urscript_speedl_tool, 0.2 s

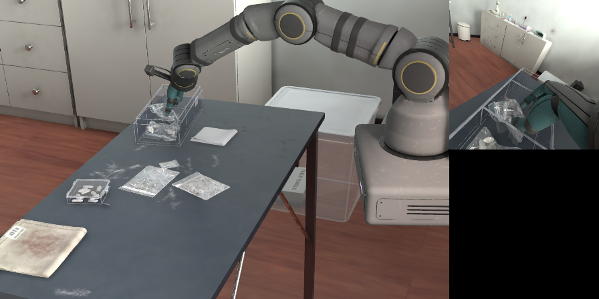R -162 709 1663, -37 93 8, 20 0 98, 12, tips 13 22 104, 12 57 106, 5 36 62. Base. Camera 754, -1 45 90, 100 3 0

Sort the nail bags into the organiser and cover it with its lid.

speedl(in_tool([0.031, 0.000, -0.077, 0.00, 0.00, 0.00]), a=5)
rq_move(217)
set_thumb([0.000, 0.000, 0.000])
set_index([0.000, 0.000, 0.000])
set_middle([0.000, 0.000, 0.000])
set_base([0.000, 0.000, 0.00])
